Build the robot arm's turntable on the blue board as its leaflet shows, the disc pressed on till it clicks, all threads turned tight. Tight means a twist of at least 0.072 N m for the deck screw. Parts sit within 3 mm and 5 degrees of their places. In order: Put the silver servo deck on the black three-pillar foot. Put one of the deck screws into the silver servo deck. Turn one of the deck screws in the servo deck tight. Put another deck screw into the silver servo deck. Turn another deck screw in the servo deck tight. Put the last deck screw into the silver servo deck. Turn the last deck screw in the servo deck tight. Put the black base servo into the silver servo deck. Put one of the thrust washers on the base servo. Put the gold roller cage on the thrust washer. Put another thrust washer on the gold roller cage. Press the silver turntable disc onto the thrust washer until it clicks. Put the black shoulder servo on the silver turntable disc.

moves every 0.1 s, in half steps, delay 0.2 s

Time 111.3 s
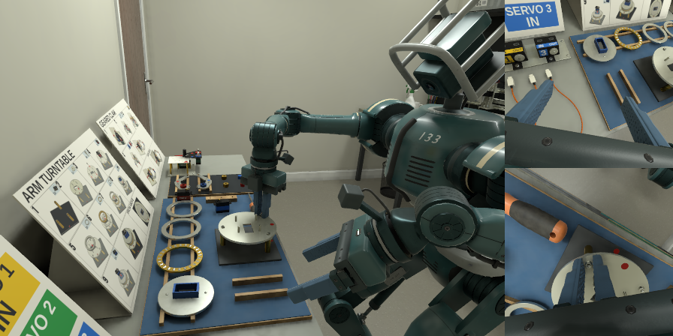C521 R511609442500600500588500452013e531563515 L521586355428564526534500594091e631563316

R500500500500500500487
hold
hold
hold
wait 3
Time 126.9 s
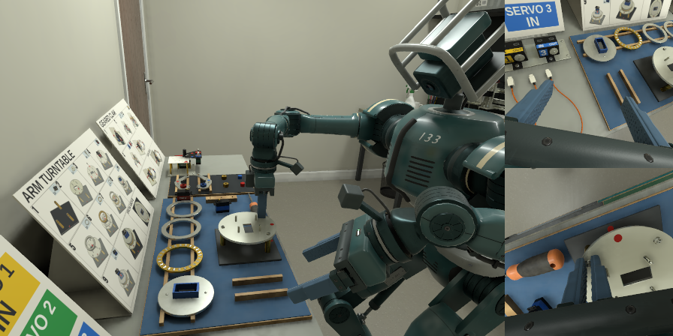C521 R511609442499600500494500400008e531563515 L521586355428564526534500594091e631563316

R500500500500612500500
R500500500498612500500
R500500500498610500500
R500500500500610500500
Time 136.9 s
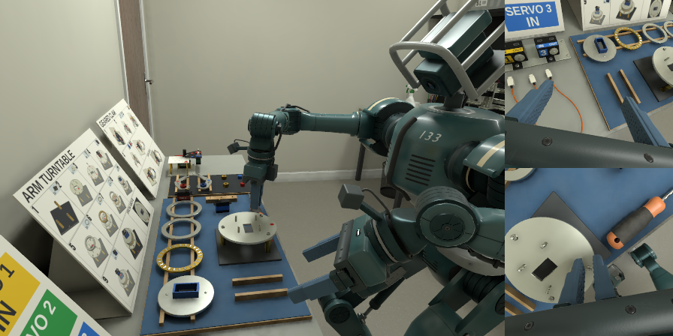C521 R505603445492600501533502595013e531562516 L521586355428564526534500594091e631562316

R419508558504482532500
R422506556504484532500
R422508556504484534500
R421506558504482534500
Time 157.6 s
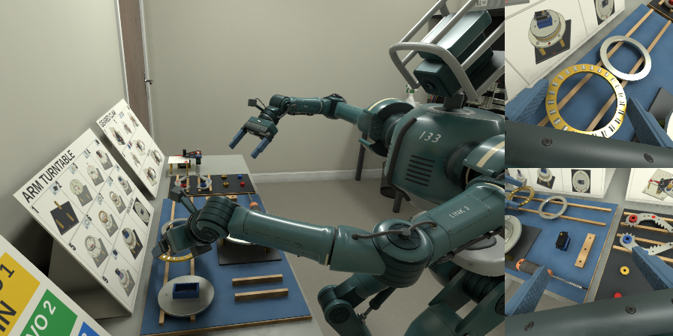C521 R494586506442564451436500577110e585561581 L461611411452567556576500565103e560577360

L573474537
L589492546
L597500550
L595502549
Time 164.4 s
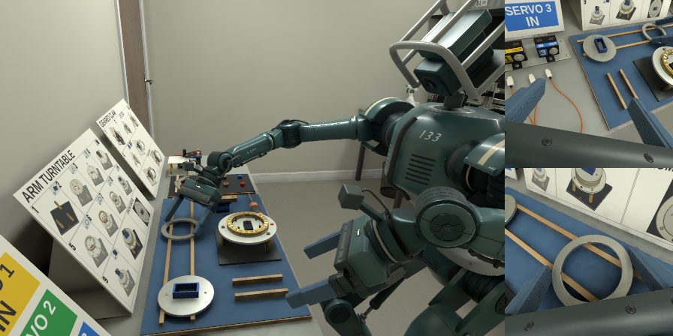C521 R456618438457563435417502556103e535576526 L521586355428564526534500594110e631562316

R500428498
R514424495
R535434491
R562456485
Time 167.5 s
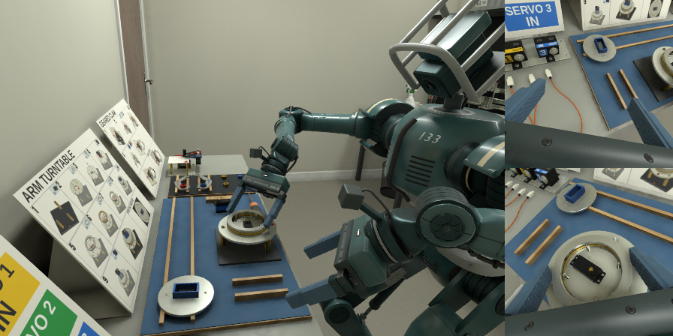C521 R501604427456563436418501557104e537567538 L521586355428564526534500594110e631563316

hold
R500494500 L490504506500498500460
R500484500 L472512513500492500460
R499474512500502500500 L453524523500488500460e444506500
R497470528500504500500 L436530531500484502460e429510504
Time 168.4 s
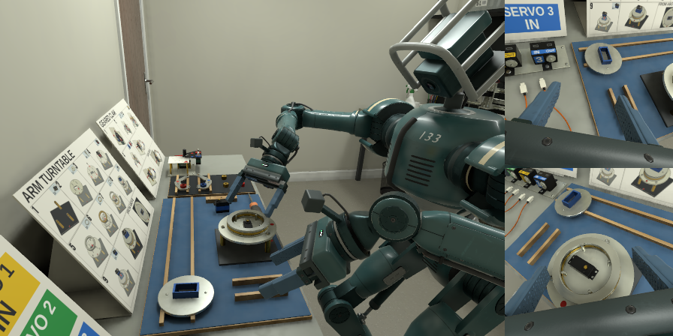C521 R500597436454563438420500560110e542562547 L506594362425564516521500598064e610567319

R492484605500510500500e564492580 L419536541501480502500
R490486605500510500500 L422536540500480502500
R490486605500510500500 L424536538500480502500
R492484605500510498500 L424536538500480502500
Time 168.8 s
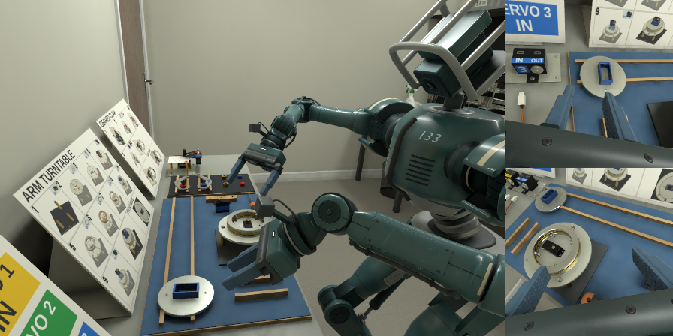C521 R498593458450563441424500565110e555560563 L488601371423564505506500600038e590572327

R492484605502510499500 L433532535500482500500
R490484605502510500500 L447526528500486500500
R490486605500512500500 L467516516500490500500
R492484605500512500500 L486508507
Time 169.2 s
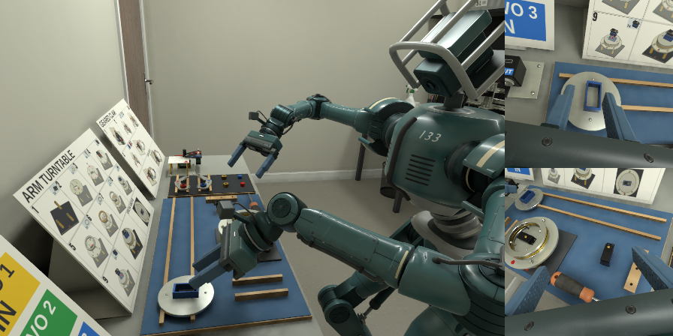C521 R496590478446564445429501570110e567560572 L474608378423563495494500600038e578576337

R493486593500508498500
R494490573500506498500
R496494548502506500500
R498498522
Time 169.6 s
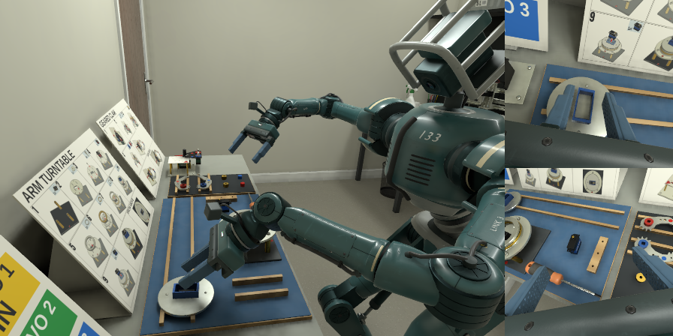C521 R495587500443564449434501575110e581561580 L470610381423563492489500599038e573578341

hold
L498500500
hold
hold
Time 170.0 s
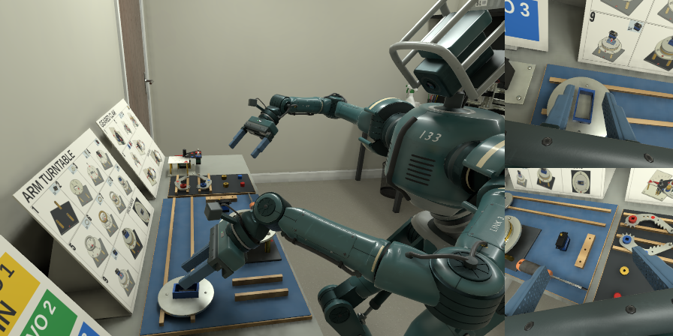C521 R494586506441564451436500577110e585561581 L470610380423563492489500599038e573578341

L500510500
L498522500
L498528500
L500528500
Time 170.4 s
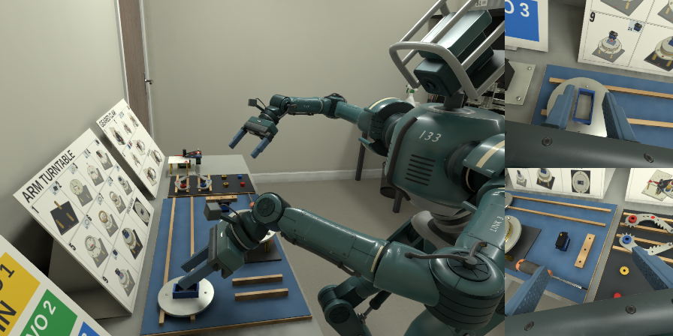C521 R494586506441564451436500577110e585561581 L470611380423563492489500599038e573578341

L500524500
L500520500
L500510500
hold
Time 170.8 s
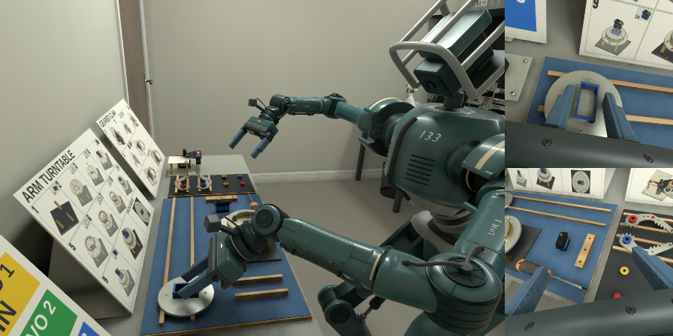C521 R494586506441564451436500577110e585561581 L470617380423563492489500599038e574581342

hold
L500500498500500500462
hold
L500500500
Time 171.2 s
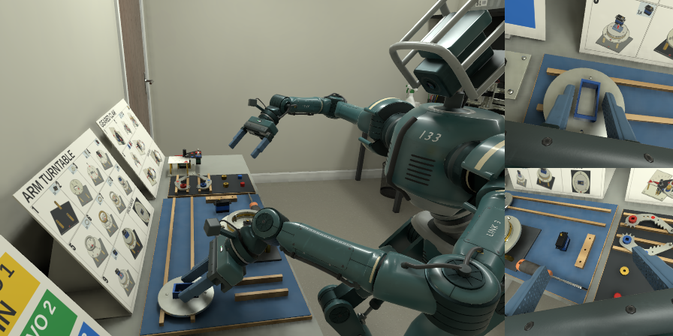C521 R494586506441564451436500577110e585561581 L470618380423563492489500599038e574582342

hold
hold
hold
L500492502
L500478502500504500500
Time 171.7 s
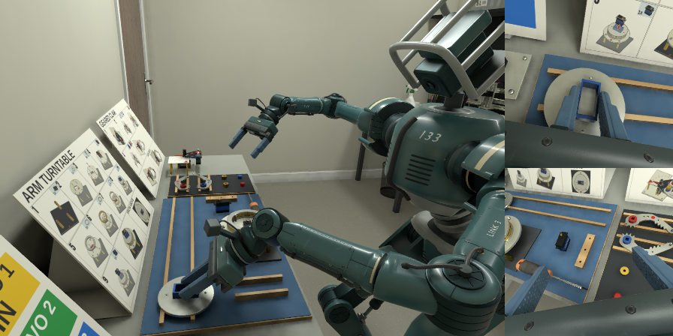C521 R494586506441564451436500577110e585561581 L470618380423563492489500599025e574582342

L500456502500510500500e501472488
L500434502500518500500e504462483
L502424509500526500500e509458480
L505424514500532502500
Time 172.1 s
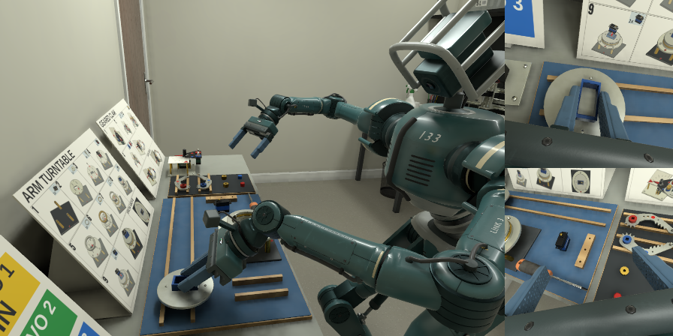C521 R494586506441564451436500577110e585561581 L470612381423563496494500600025e574579341

L512440524500534502500
L518462536502536500500
L524482543500536500500
L525494548500536500500
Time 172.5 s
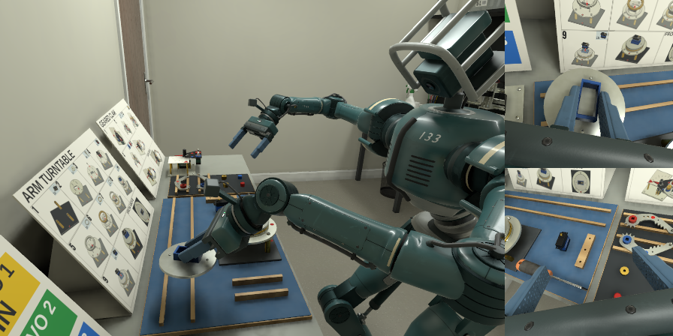C521 R494586506441564451436500577110e585561581 L472597386424563517522500598025e577571337

L528498551500536500500
L530500551500536500500
L529500549500536500500
L529500549502536500500
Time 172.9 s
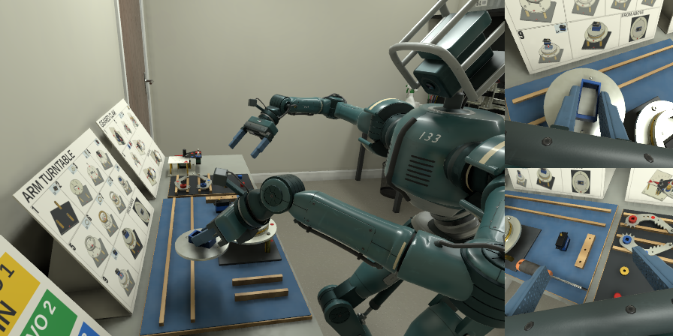C521 R494586506441564451436500577110e585561581 L478596397432563536547500588025e578571336

L531500549502536500500
L531500549500536500500
L531498549500536500500
L531500549500538500500
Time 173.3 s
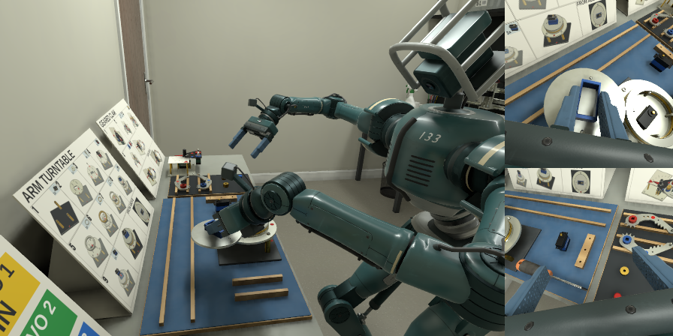C521 R494586506441564451436500577110e585561581 L485596407444563554569499572025e577573336

L533500548500538500500
L533500548500536500500
L531498547500536500500
L532498545500536500500
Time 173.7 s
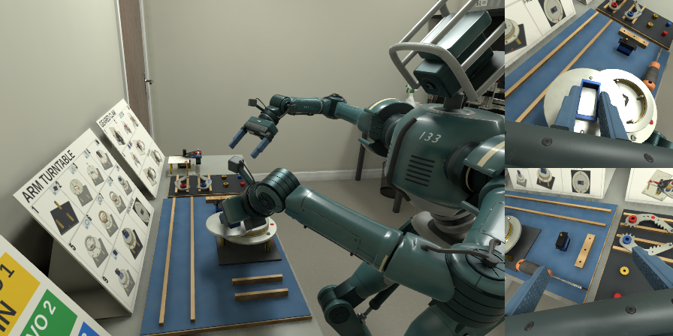C521 R494586506441564451436500577110e585561581 L491596417459563566585499553025e575574339

L532502543500534500500
L529504540500530500500
L523508533500524500500
L515512520500518500500
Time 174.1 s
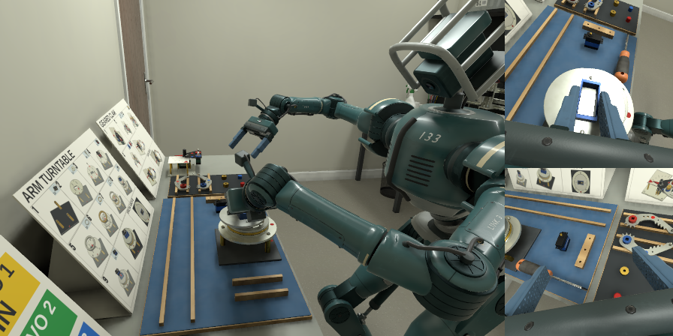C521 R494586506441564451436500577110e585561581 L498597428479563575596499527025e570577345

L509510513500510500500
hold
hold
L500500500
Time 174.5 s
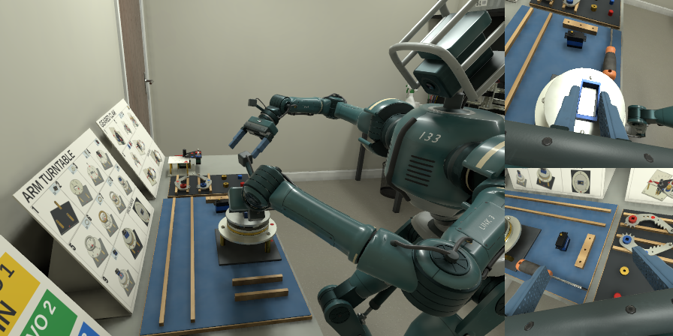C521 R494586506441564451436500577110e585561581 L500599431486563576598499519025e569578347

hold
L500502500
L500504500
L500508500
L500510500
L500510500
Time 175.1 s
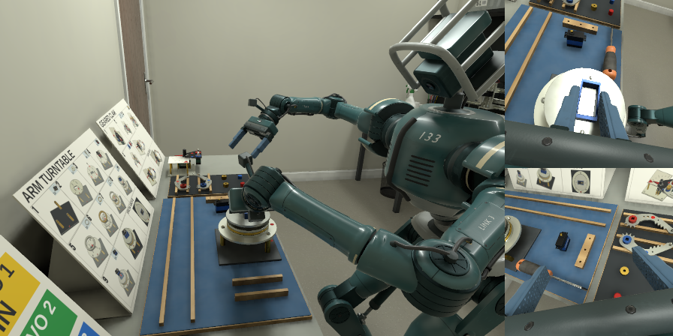C521 R494586506441564451436500577110e585561581 L500599431486563576598499519025e569578347

L500508500
L500506500
L500506500
hold
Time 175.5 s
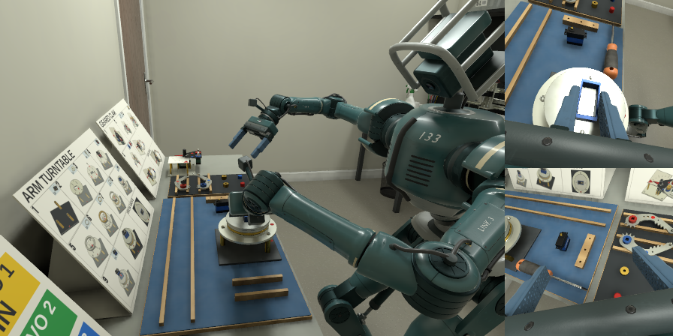C521 R494586506441564451436500577110e585561581 L500601431486563576598499519025e569580347

hold
L500512500498500500500
L500516500
L500522500496500499500
L500528500
L500534500494500499500
L500538500
L500538500
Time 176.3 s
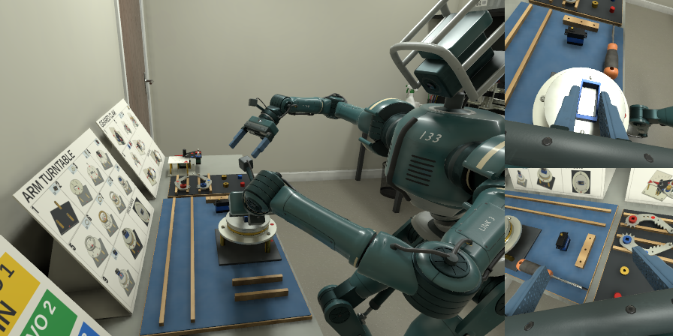C521 R494586506441564451436500577110e585561581 L500602431485563576598500519025e569580347

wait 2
L500536500
L500528500
L500520500497500495500
L500512500
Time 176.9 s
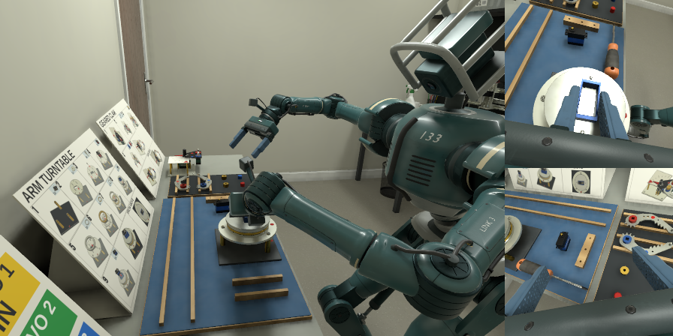C521 R494586506441564451436500577110e585561581 L500602431485563576598501519025e569580347

L500506500499502498500
L500504500
L502504500498500500513
hold
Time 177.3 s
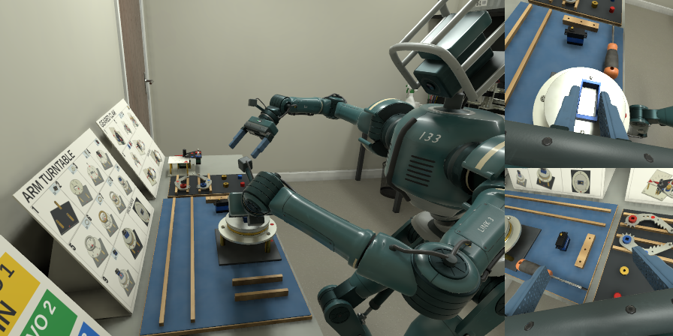C521 R494586506441564451436500577110e585561581 L500602431486563576598500518025e569580347

L500504500
hold
hold
hold
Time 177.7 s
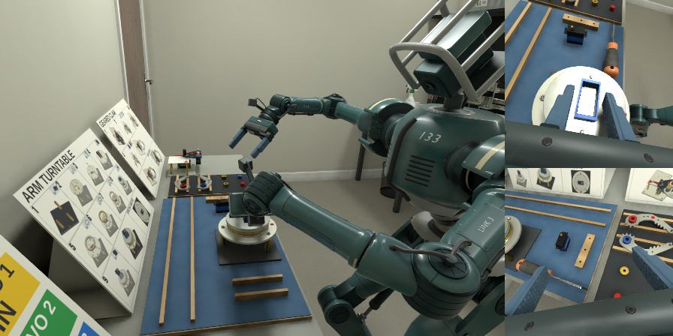C521 R494586506441564451436500577110e585561581 L500602431486564576598500519038e569580347

R497506489500490500460 L501484496500498500500
R491512477500480500460 L503468488500496500500
R488516466500472498460 L508462469500488500500
R488518460500468498460e459496483 L513466448500480500500e537476452
R487520455500464500461e454496480 L519474426500470500500e558476436
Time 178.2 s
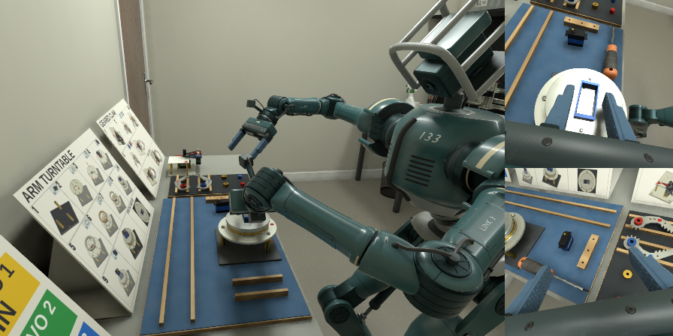C521 R493587504445564447430500572097e583561580 L501599430485564576598500520038e569578346

R486520457502462500500 L524484413500464500500
R486522457502462500500 L526488408500464500500
R486520457500462500500 L524488405500464498500
R486522459500462500500 L524490405500464498500
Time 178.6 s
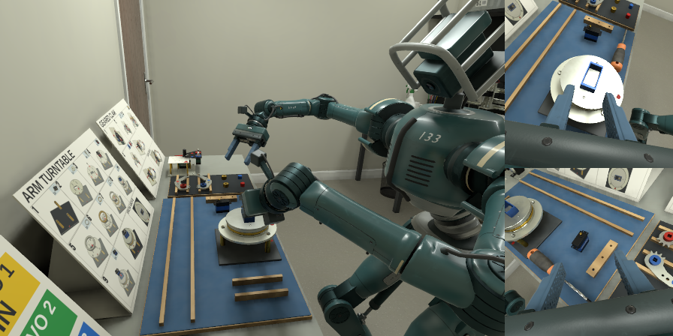C521 R490592493464565433412500548056e570561574 L505593412466564569590500543038e586573330

R486522457502462500500 L524490405500462500500
R488522458502462500500 L526490406498462500500
R488522460502462500500 L527490404498462500500
R487520462500464500500 L527490404500464500500
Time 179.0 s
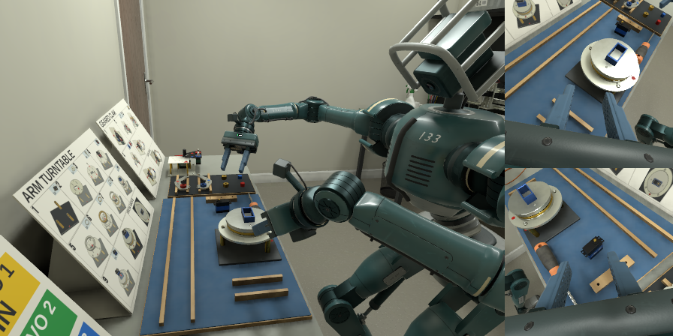C521 R487596485482565427403500524049e561563568 L510591394451564559577500564038e599571322

R488522460500464498500 L527490404500464500500
R488522460502462499500 L527490404498464500500
R487520462502464500500 L526490408499464498500
R490516468500470500500 L522490421500470498500
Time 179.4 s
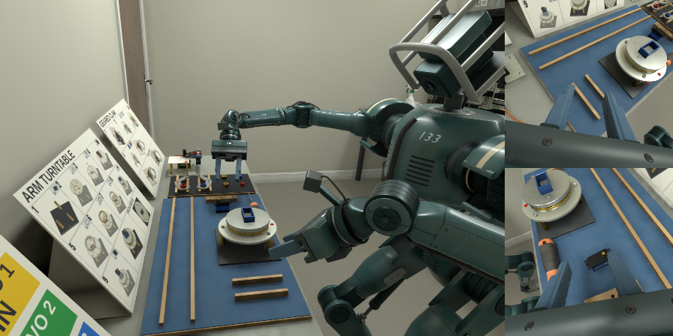C521 R485600477503566425400501496049e549566556 L516588373436564543556500583038e618567317

R491512477500478500500 L517494440500478500500
R495508488502488500500 L509498465500486500500
R499504496
hold
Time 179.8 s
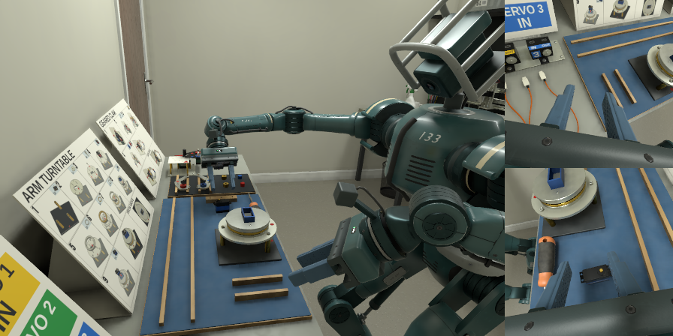C521 R483604470521566428404501473049e540568543 L521586356429564528536500593038e630563316

hold
R500512502
R498524501
R498532501
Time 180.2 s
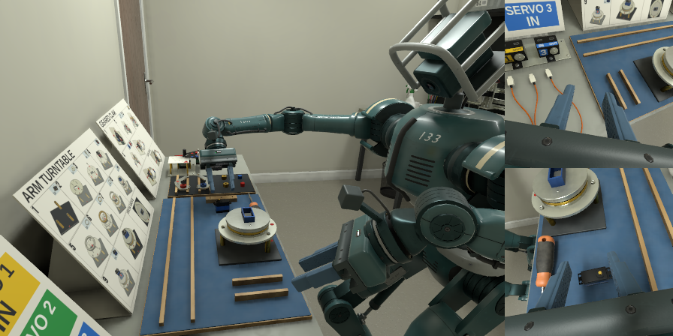C521 R482604469521567429404501472049e539568542 L521586355428564526534500594038e631563316

R500532500
R500526500
R500520500
R500512500
